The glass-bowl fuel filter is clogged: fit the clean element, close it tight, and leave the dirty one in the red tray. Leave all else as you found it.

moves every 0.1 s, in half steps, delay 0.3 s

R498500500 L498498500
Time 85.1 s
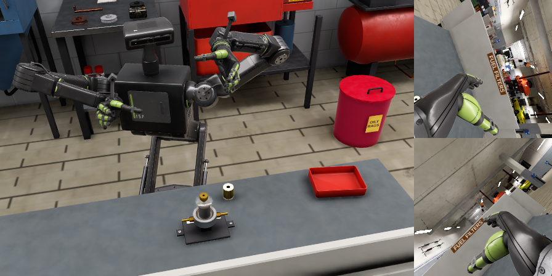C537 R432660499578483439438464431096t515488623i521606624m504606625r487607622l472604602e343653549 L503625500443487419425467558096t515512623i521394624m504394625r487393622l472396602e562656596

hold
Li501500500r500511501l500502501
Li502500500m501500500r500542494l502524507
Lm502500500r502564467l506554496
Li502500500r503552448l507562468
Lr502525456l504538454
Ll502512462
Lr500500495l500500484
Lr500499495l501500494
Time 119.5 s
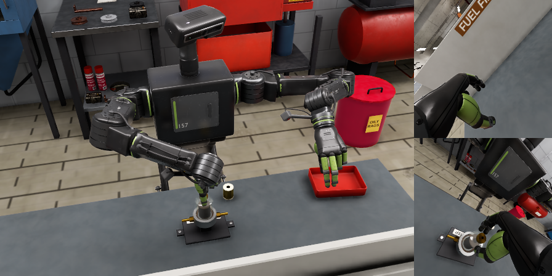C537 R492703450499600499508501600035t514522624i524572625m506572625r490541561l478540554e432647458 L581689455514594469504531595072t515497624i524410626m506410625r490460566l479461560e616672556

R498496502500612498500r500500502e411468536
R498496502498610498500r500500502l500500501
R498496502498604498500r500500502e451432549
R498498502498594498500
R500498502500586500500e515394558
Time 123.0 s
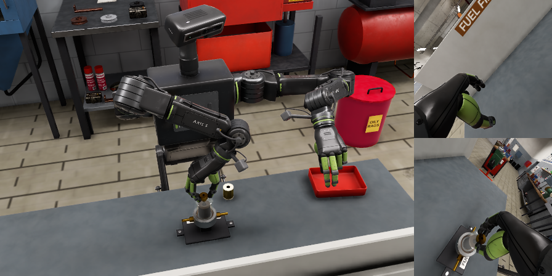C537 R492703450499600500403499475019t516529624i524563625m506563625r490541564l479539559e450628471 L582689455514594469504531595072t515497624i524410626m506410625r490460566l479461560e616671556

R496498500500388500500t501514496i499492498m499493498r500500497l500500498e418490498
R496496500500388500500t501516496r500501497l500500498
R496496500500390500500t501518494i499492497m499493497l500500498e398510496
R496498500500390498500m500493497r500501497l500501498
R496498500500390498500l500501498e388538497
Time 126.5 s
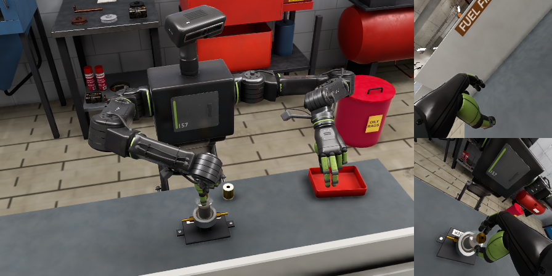C537 R492703450499600499512501599034t515523624i524571625m506571625r490540561l479539555e431648457 L581689455514594469504531595072t515497624i524410626m506410625r490460566l479461560e616672556

R498496502500612498500r500500502l501500502
R498496502500610498500r500500502e433446546
R498498502498602498500
R498498502498592498500r500500501l500500501e487412552
R500498502500584500500
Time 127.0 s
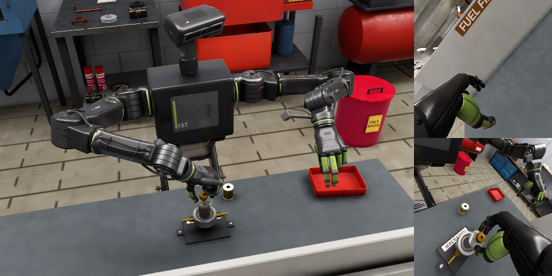C537 R492703450499600500592501540034t515522624i524571625m506571625r490540564l479539558e404648462 L581689455514594469504531595072t515497624i524410626m506410625r490460566l479461560e616672556

R500498502500570500500e545392559
R500498502500554498500
R498498502500544500500
R496498502500542500500
R496498500500542500500e569442554
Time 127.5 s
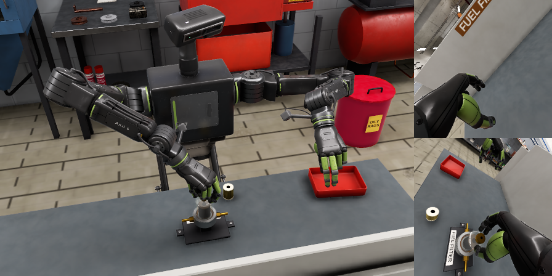C537 R492703450500600500594500466034t515522624i524571625m506571625r490540566l479539559e404623476 L582689455514594469504531595072t515497624i524410626m506410625r490460566l479461560e616672556

R496498502500542500500e551466537
R498498502500548500500e541478525
R498498500500554498500e532488511
R500498500498558498500e520500496
R500498502498566500500e518510482
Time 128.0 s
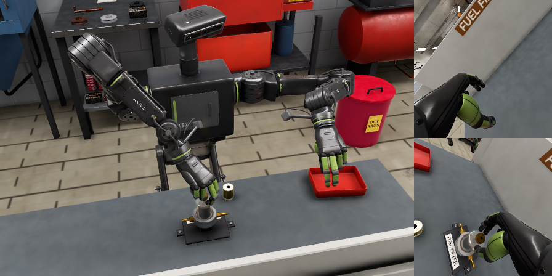C537 R492703451499600500574501432034t515522624i524571625m506571625r490540566l479539559e420607490 L582689455514594469504531595072t515497624i524410626m506410625r490460566l479461560e616672556

R498498502500584500500e531522467
R498498502500602498500e545532453
R500500502500612498500e555548439
R500500502500612500500e558562433
R498500504502612500500e561566439
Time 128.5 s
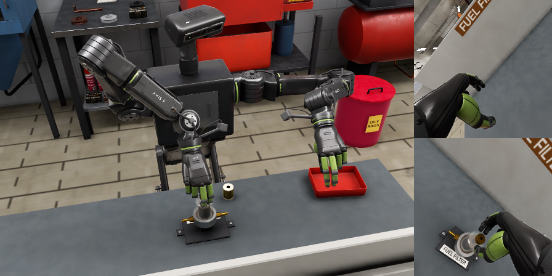C537 R492703450500600500517500401034t515522624i524571625m506571625r490540566l479539559e427607488 L581689455514594469504531595072t515497624i524410626m506410625r490460566l479461560e616672556

R496500504502612500500t500504500i500496500m500495500
R496500504502612500500
R498498504500604500500t500504500i500496500m500495500e552540483
R498498502500582500500t500503500i500496500m500495500e529544475
R496498500500554500500t500503500i500496500m500495500e513538476
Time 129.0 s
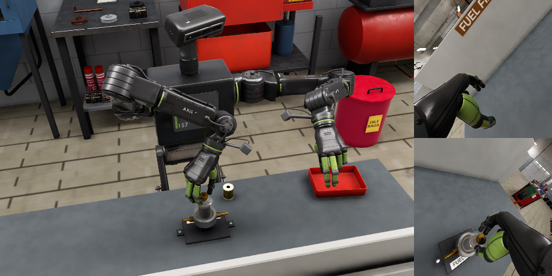C537 R492703450500600500423500436030t515524624i524569625m506569625r490540566l479539559e442621474 L582689455514594469504531595072t515497624i524410626m506410625r490460566l479461560e616672556

R496498500500526500500t500503500i500496500m500495500
Rt500504500i500496500m500501500
Rt500499500i500496500
R498498502500500500500t500501500i499500500m500498499
R498498502500494500500t500507498i499497499m500494498r500500499l500501499
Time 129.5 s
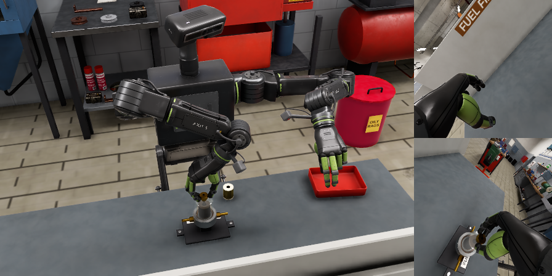C537 R492703450500600500401500486020t515528624i524563625m506563626r490540566l479539559e449629469 L581689455514594469504531595072t515497624i524410626m506410625r490460566l479461560e616672556

R498500502500474500500t501511497i499495498m500493498r500500497l501500497
R498498502500448498500
R496498500500420498500t500511497i499494498m500494498r500500497l501500497
R496498500500398500500t500513496i499493498m500493497r500500497l501500497
R496498500500390500500e434482502
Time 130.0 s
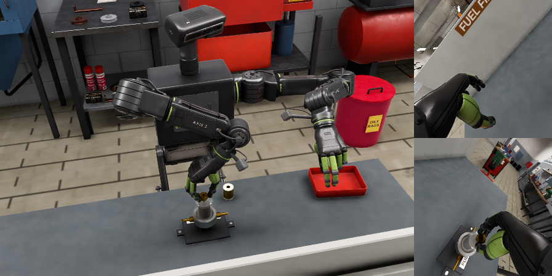C537 R492703450500600500404500473018t516530624i524563625m506562625r490540564l479539558e449629469 L582689455514594469504531595072t515497624i524410626m506410625r490460566l479461560e616672556

R498498500500390500500t500516495i499493498m500492497r500500497l500500498
R498498500500390500500t501518495i498492498r500500497l500500498
R498498500500388500500t501519494m500491497e396516494
R496498500500388498500r499501498l500501498
R496496500500392498500i499492497e390538501
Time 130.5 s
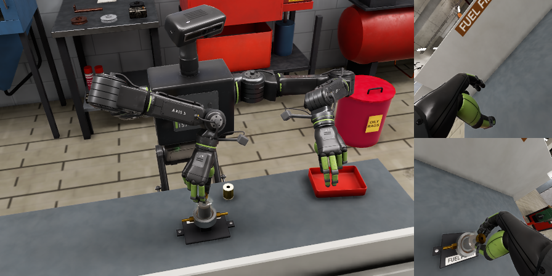C537 R492703450499600500467500406017t516530624i524562625m506562625r491540560l479539554e433625469 L581689455514594469504531595072t515497624i524410626m506410625r490460566l479461560e616672556

R496498500498400500500e408538506
R498498500498408500500t500519494r500501499l500501499e428532508
R498498500500416500500
R496496498502422498500
R498496498502424498500r500502499l500501500
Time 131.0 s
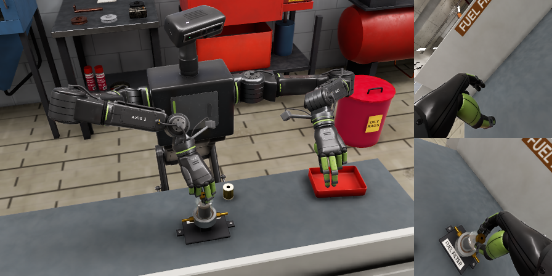C537 R492703451499600499561500421017t516530624i524562625m507561625r490540557l479540552e405633468 L581689455514594469504531595072t515497624i524410626m506410625r490460566l479461560e616672556

R498496500500424500500e480572478
R498496500500422500500e493596468
R498496500502418500500e509606464
R498496500502408500500e537600461
R496496500502396500500
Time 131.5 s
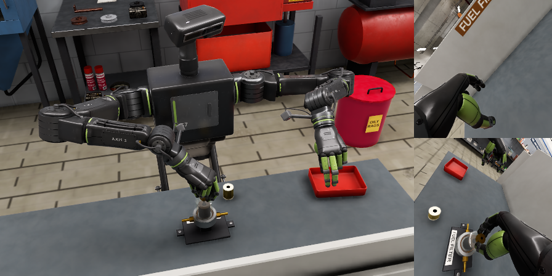C537 R492703451499600499598500481017t516530624i524562625m507562625r490543556l478542551e395646466 L582689455514594469504531595072t515497624i524410626m506410625r490460566l479461560e616672556

R496496500502388500500
R498496502500386500500t498517494i498490497m499490495
R498498502500386500500e603498476
R496498502500386502500
R498496502500386502500e608474492
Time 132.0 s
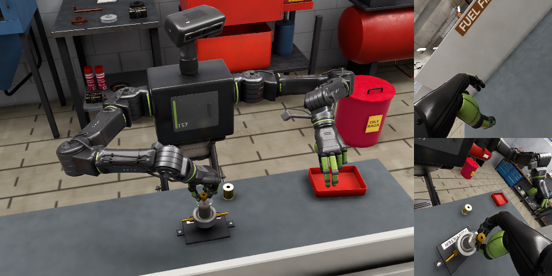C537 R492703450500600499574500567017t517531624i524563625m507562626r490543556l478542551e406667457 L582689455514594469504531595072t515497624i524410626m506410625r490460566l479461560e616672556

R498498502500386502500e600450502
R498498504500386502500e588426514
R498498504500390502500t500513496i499492498m500492497e583410524
R498498502500410502500t500506499i499497499m500497499e565418529
R498498502498438502500t500499500i500502500m500501500e543444523
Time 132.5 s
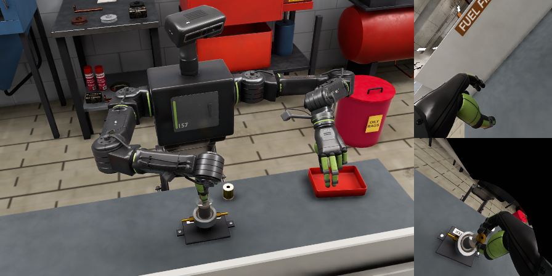C537 R492703450501600500479501598017t515531624i524563625m506562625r490543556l478542551e431663454 L582689455514594469504531595072t515497624i524410626m506410625r490460566l479461560e616672556

R496498502498484502500t500498500i500504500m500503500
R496498502500528502500t500496500i500505500m500505500e496494502
R496498500500570500500t499493500i500507500m500509500r500498503l500500502
R498496502500598500500m500506500r500498506l500499503e448500493
R498496502500610500500t500497500r500499504l501497504e426512490
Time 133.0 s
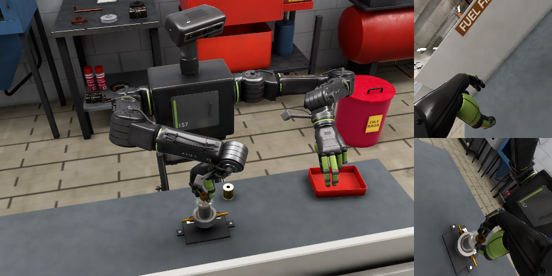C537 R492703450500600500434500575022t516528624i524565625m506564625r490543556l478542551e444647459 L582689455514594469504531595072t515497624i524410626m506410625r490460566l479461560e616671556

R496496502500612500500r500500503l501498505
R496498502500612498500r500500502l500500503e394534494
R498494502500612498500l500500503
R498496500500612498500i499500500r500500502
R498496502500612498500r500500502e409472532
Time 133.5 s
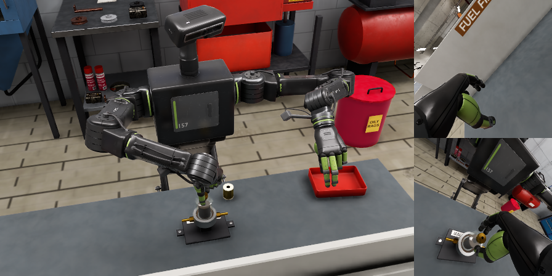C537 R492703450499600499510501600034t515522624i524571625m506571625r490541561l479539555e428648457 L581689455514594469504531595072t515497624i524410626m506410625r490460566l479461560e616672556

R498498504500612498500r500500502l500500501
R498496502500608500500r500500502l500500501e443438547
R498496502500598498500
R498498502498590498500r500499501e501402556
R500500502498580500500
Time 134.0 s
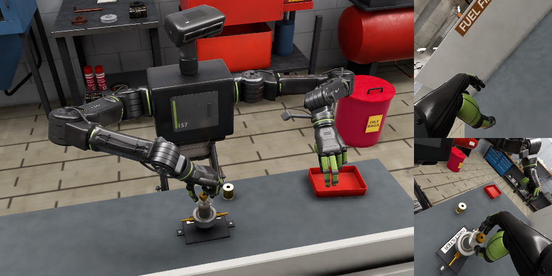C537 R492703450499600500595501532034t515523624i523572625m506571625r490541564l478539559e403646463 L581689455514594469504531595072t515497624i524410626m506410625r490460566l479461560e616672556

R500498502500564500500
R498498502500548498500e563412559
R498498502500542500500
R496498500500542500500e575434558
R496498502500542500500e555460541
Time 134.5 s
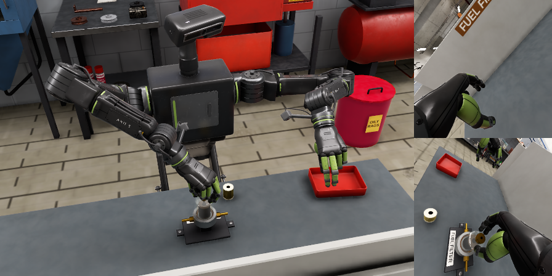C537 R492703450500600500592500462034t515523624i523571625m506571625r490540566l478539559e405621477 L582689455514594469504531595072t515497624i524410626m506410625r490460566l479461560e616672556

R496498502500546500500e545472531
R498498500500552500500e545478527
R498498500498556498500e534490513
R500498502498558498500e522502495
R500498502500574498500e523512475
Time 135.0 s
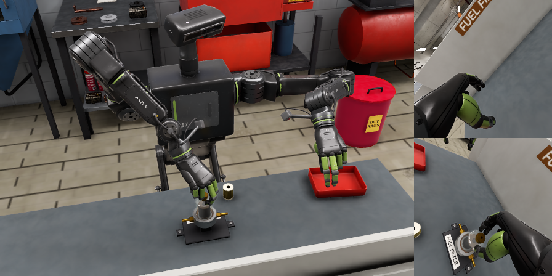C537 R492703450499600500570501429034t515523624i523571625m506571625r490540566l478539559e421606491 L581689455514594469504531595072t515497624i524410626m506410625r490460566l479461560e616672556

R498498502502596498500e537526459
R500498502500608500500e549538447
R500498502500612500500e557554437
R500498504500614500500e554568429
R496500504502612500500t500502500i500498500m500498500e557566441
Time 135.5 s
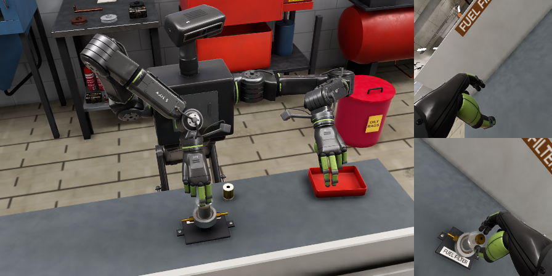C537 R492702450500600500506500400034t515523624i523571625m506571625r490540566l478539559e429607488 L581689455514594469504531595072t515497624i524410626m506410625r490460566l479461560e616672556

R496502502502612500500t500504500i500496500m500496500
R498500502500612500500t500504500m500496500e562538483
R498498504500594500500t500504500i500496500m500496500e539542477
R496498504500568500500t500503500i500496500m500496500e519542474
R496498500500540500500t500503500i500496500m500496500
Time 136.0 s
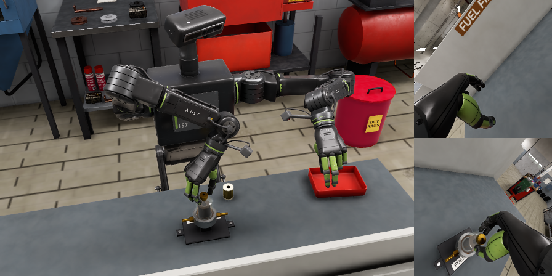C537 R493702450500600500417500445029t515525624i523569625m506569625r490540566l478539559e444621474 L581689455514594469504531595072t515497624i524410626m506410625r490460566l479461560e616672556

Rt500503500i500496500m500496500
Rt500501500i500496500m501498500
Rt500499500i500495500m501501500
Rt500505499i500498499m500498499
R498498502500484500500t501513497i499495498m499494498r500501498l501500498
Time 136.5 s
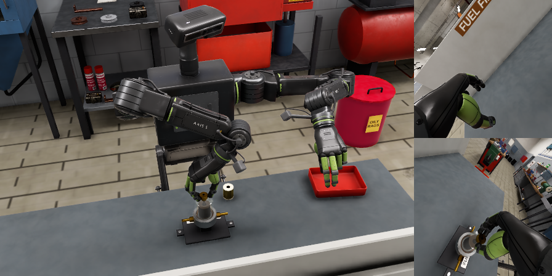C537 R492702450500600500401500486020t515528624i523564625m506564625r490540566l478539559e450629470 L581689455514594469504531595072t515497624i524410626m506410625r490460566l479461560e616672556

R498498502500464500500t501515496i499495498m499492497r500500497
R496498502500434500500i499494498l501501497
R496498500500406498500i499493498r500500497
R496498500500392498500t501514496r500500497l500500498
R496498500500390500500t501516495i499492498m500492497l500500498
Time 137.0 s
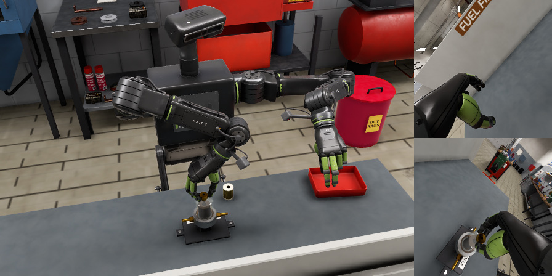C537 R493702450500600500405499468018t516530624i524563625m506563625r490540564l479539558e449628470 L582689455514594469504531595072t515497624i524410626m506410625r490460566l479461560e616672556

R496498500500390500500t501518494i499491497r500500497l500500498e416496498
R496498500500388500500t500520494m500492497l500501498
R496498498500388500500r500501497l500501498e392522496
R496498498500390500500l500501498
R496498498500396498500t500520493l500501498e398542500
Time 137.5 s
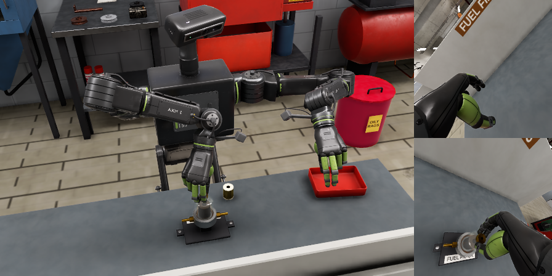C537 R492702451500600500477500403017t516530624i524562625m506562625r491540560l479540554e430625469 L581689455514594469504531595072t515497624i524410626m506410625r490460566l479461560e616672556

R496498498500404498500r499501499e416534508
R496498498500412498500
R498498498500420500500
R498496498500424498500i498490497r500501499
R498496498502426498500e474560485
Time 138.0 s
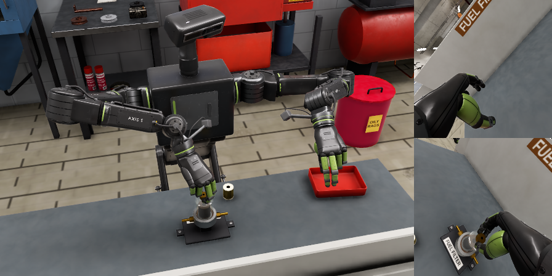C537 R492703451499600500567500426017t516530624i524562625m506562625r490541557l478542551e403633469 L581689455514594469504531595072t515497624i524410626m506410625r490460566l479461560e616672556

R498496498502424498500e487586472
R498496498502422500500e503602464
R498496498502414500500e525604461
R498496498502402500500e551590461
R498496500502392500500t499518494r500501499
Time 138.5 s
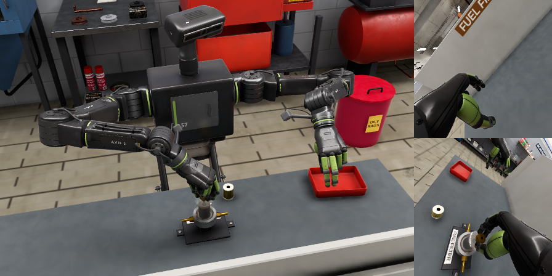C537 R492703451499600499599500489017t516531624i524563625m506562625r490542556l478542551e395649466 L581689455514594469504531595072t515497624i524410626m506410625r490460566l479461560e616672556

R498498500502388500500e589526468
R498498500504386500500e599504474
R498496500502386500500
R498498502502386500500e606488488
R498500502502388502500e600464498
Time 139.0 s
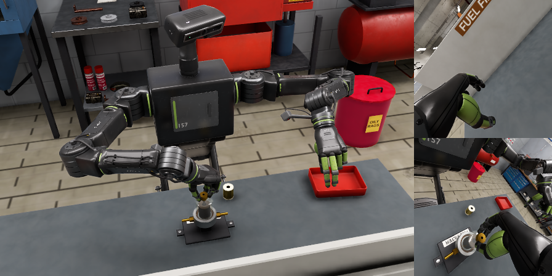C537 R492703450500600498574501567017t516531624i524563625m506562625r490543556l478542551e408668456 L582689455514594469504531595072t515497624i524410626m506410625r490460566l479461560e616672556

R498498504500388502500e596438506
R498498504500388502500m500490496e584414520
R498498504500398502500e573412528
R498498502500422502500e553434527
R498498502500450500500e532462517
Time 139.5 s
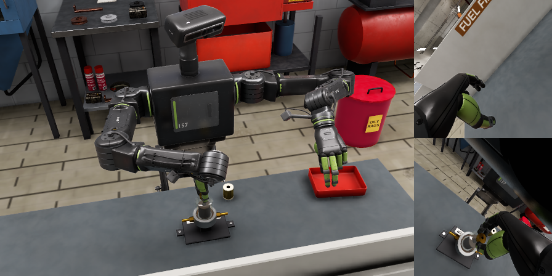C537 R492703450501600499469501595017t514531624i524562625m506563625r490543556l478542551e434661454 L582689455514594469504531595072t515497624i524410626m506410625r490460566l479461560e616672556

R498498502500478500500
R496498502
R498494502
R498492502
R498488504e504488506
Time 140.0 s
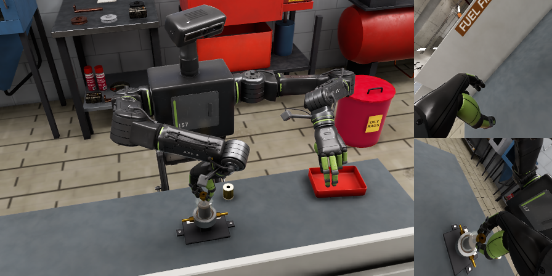C537 R492702450500600500427500568017t514531624i524562625m506563625r490543556l478542551e445646460 L581689455514594469504531595072t515497624i524410626m506410625r490460566l479461560e616672556

R498486502e506484508
R498486502e506486508
R498488502e504490506
R498490502e504494504
Rt503518494e502496502
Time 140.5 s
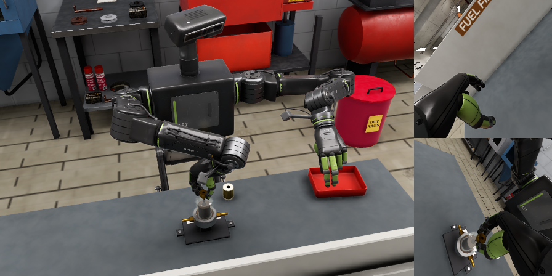C537 R492700450500600500427500568017t514531624i524562625m506563625r490543556l478542551e445644461 L581689455514594469504531595072t515497624i524410626m506410625r490460566l479461560e616672556

hold
hold
hold
hold
hold
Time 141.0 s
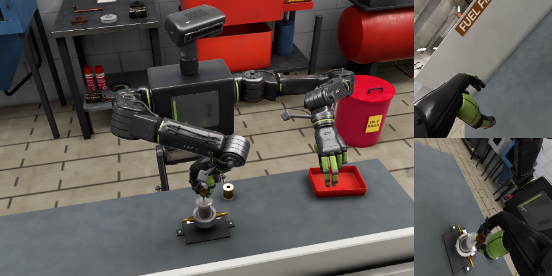C537 R492699450500600500427500568017t515531624i524562625m506563625r490543556l478542551e446642461 L582689455514594469504531595072t515497624i524410626m506410625r490460566l479461560e616672556

hold
R492484502496502496500 L482498500500506498500
R482474504490506492500 L462498501502514496500
R456472505486516494500 L436498499502524492500
R430480504488528496500e420472506 L418498498502532492500
R416490502490534496500e410478508 L408500498504536490500
R414498502492536498500e410488510 L406500498504536490500
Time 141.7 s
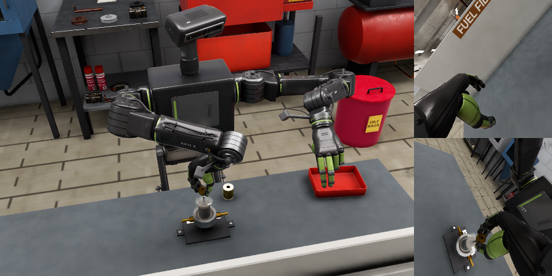C537 R491696450502600496428504570017t515531624i524562625m506563625r490543556l478542551e442640462 L578690455513594469509530595072t515497624i524410626m506410625r490460566l479461560e616672554

R414502502494536500500e412494514 L406500496504538490500
R416502502494536500500e412496518 L406500496504538492500
R416502504494536500500e410500522 L408502498502538492500
R414502504492536498500e411504528 L406500500502538490500
R414502502492536498500e411508534 L406500498502536490500
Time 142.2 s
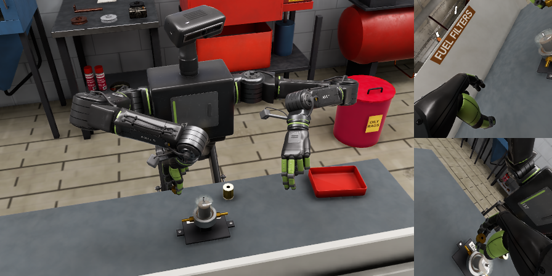C537 R470695450502599486452513587017t515531624i524562625m506563625r490543556l478542551e418635464 L555690454512594468542525587072t515497624i524410626m506410625r490460566l479461560e614672540

R412502502492536498500e413512538 L406500498502536490500
R414502502492536496500e415516544 L408500498502538490500
R414502502492534496500e417522548 L408500498502538490500
R416502504492534496500e421526550 L408502498502536490500
R416502504490536496500e425530554 L410502498502536490500
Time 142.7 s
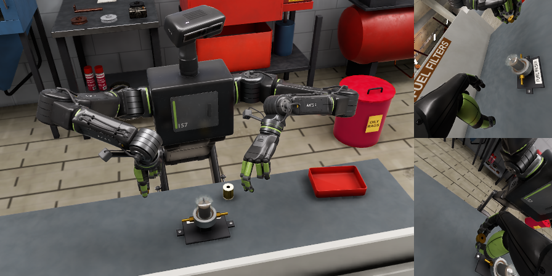C537 R447696450497598479484520597017t515531624i524562625m506563625r490543556l478542551e393636472 L529691453509594466571518568072t515497624i524410626m506410625r490460566l479461560e607670520

R416502504490536496500 L414504498502536490500
R416502504490534496500 L418510500502538490500
R418500502490534494500 L430518500500536490500
R422502502490532494500 L446526499500534492500
R440500503492526496500 L470526501500524494500
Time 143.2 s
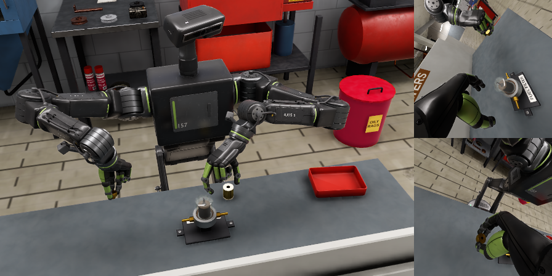C537 R424697450494596473517528594017t515531624i524562625m506563625r490543556l478542551e371644487 L505692451507594466591508540072t515497624i524410626m506410625r490460566l479461560e593668501

R462498505494518498500 L488522502500516496500
R484496502 L500514502
L502508502500504500500
hold
hold
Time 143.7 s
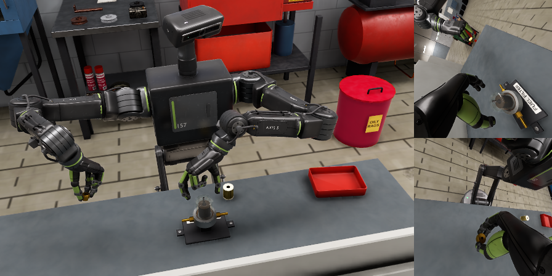C537 R406698450491594467542533584017t515531624i524562625m506563625r490543556l478542551e359657499 L492698451506593464599500515072t515497624i524410626m506410625r490460566l479461560e583670492

hold
hold
hold
hold
hold
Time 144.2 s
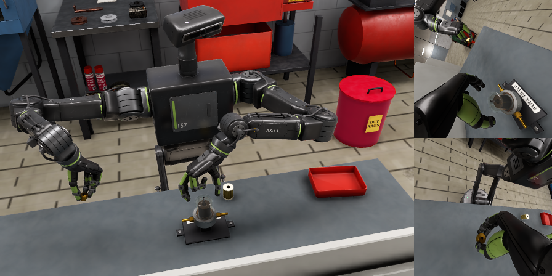C537 R405698450491594467543534584017t515531624i524562625m506563625r490543556l478542551e359657500 L492700451505593465599499513072t515497624i524410626m506410625r490460566l479461560e583671492

R504496504 L504498504
R506496504 L506498504
L506498504
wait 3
L502508504t500495500i500504500m501505500e502496502
Re500492504 L504522508
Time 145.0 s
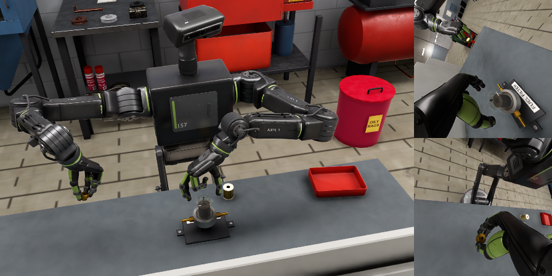C537 R406698450490594467543534584017t515531624i524562625m506563625r490543556l478542551e359657500 L492699451505593464599500513072t515497624i524410626m506410625r490460566l479461560e584671493

L504538510t500495500i500504500m500505500
L504548508t500495500i500504500m500505500
L502544506t500495500i500504500m500505500
L500530504i500504500m500505500
L502514504t500496500i500504500m500505500
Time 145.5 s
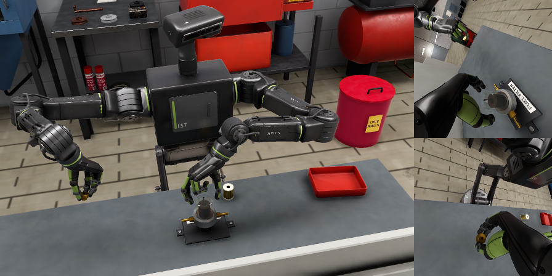C537 R406698450491594467543534584017t515531624i524562625m506563625r490543556l478542551e359656500 L493706452505593464599499513063t515492624i524414626m506415625r490460566l479461560e585673494

Lt500496500i500505500m500505500
L502498502t500496500i500505500m500501500
Lt500501500i500505500
Lt500498500i500501500m500502500
Lt500491499i500504499m500506498r500500499l500499499
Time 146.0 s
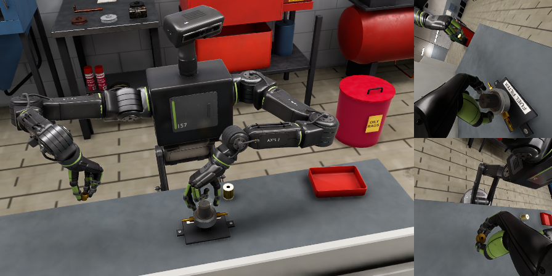C537 R406698450491594467543534584017t515531624i524562625m506563625r490543556l478542551e359656500 L493712452505593464599500513051t515486624i524420626m506421626r490460566l479461560e586677494

Lt501484498i499507499m500509498r500500497l500500497
Lt501482498i499508499m500509498l501500497
Lt501482497i499509499m500510498r500500497l501500497
Lr500500497l501499497
hold
Lr500500497l500500498
L502496502r500499497l500500498
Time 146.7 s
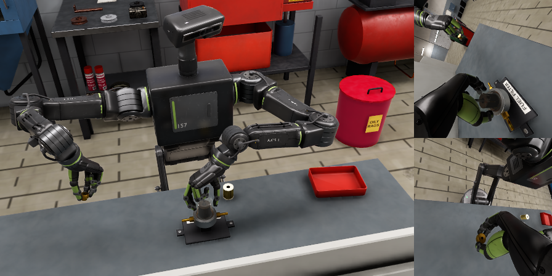C537 R406698450491594467543534584017t515531624i524562625m506563625r490543556l478542551e359656500 L493712452505593464599500513048t515484624i524422625m507422625r490460562l479461556e586677494

L502486502
L502472502
L502454502m499511498r500499498l500499498
L502436502
L510416502500498500500
L524408501500496500500r499499499l500499499
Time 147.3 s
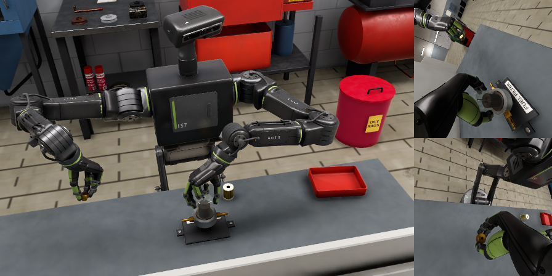C537 R406698450491594467543534584017t515531624i524562625m506563625r490543556l478542551e359656500 L493708452505593465599499513048t515484624i524422625m507422625r490459558l479460553e585676494

L558432499500492500500
L592464496500488500500
L610492493502484502500e563504561
Rt503518494i498489496m500490495 L610506493500484502500
L604522494500482500500
